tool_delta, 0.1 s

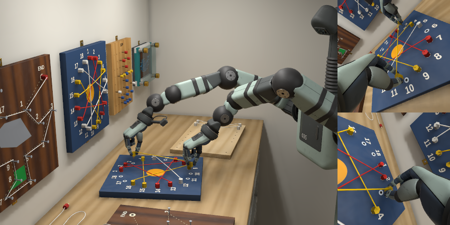R -136 595 1565, 0 100 -2, -92 -1 -40, 2, tips 12 29 105, 14 49 106, 5 38 52, -8 36 47. L 75 598 1467, -5 100 3, 99 5 14, 1, tips 12 -30 104, 13 -50 105, 6 -37 53, -8 -36 46. Base. Camera 1482, 0 27 96, 100 1 0

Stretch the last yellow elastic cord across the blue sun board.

R499501513500500500498t503516495i502484494m500500500r500500500 L499501511500500500499t501486495i502512495m500500500r500500500 B500500500
